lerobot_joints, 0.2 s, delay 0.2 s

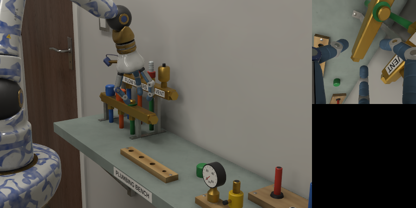R joints -35 19 -55 113 19 43 3, 499 -108 149, 21 -12 -97, 82 -51 24, 60, tips 0 -38 146, 33 19 147, -33 19 147. Torso joints 528. Base. Camera -685 -931 541, 81 52 -28, 54 -84 0
{"j1.pos": -34.9, "j2.pos": 19.5, "j3.pos": -54.9, "j4.pos": 112.6, "j5.pos": 19.0, "j6.pos": 43.4, "j7.pos": 2.8, "grip.pos": 42, "thumb_x.pos": 0.0, "thumb_y.pos": -37.9, "thumb_z.pos": 146.4, "index_x.pos": 33.0, "index_y.pos": 19.3, "index_z.pos": 146.7, "middle_x.pos": -33.1, "middle_y.pos": 19.1, "middle_z.pos": 146.8, "t1.pos": 528.1, "forward.pos": 0.0, "left.pos": 0.0, "turn_left.pos": 0.0}

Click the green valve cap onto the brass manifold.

{"j1.pos": -21.8, "j2.pos": 18.4, "j3.pos": -54.2, "j4.pos": 116.7, "j5.pos": 21.7, "j6.pos": 39.8, "j7.pos": -8.7, "grip.pos": 42, "thumb_x.pos": 0.0, "thumb_y.pos": -37.7, "thumb_z.pos": 146.3, "index_x.pos": 33.3, "index_y.pos": 19.3, "index_z.pos": 145.9, "middle_x.pos": -33.5, "middle_y.pos": 19.2, "middle_z.pos": 146.5, "t1.pos": 528.1, "forward.pos": 0.0, "left.pos": -0.1, "turn_left.pos": 0.0}
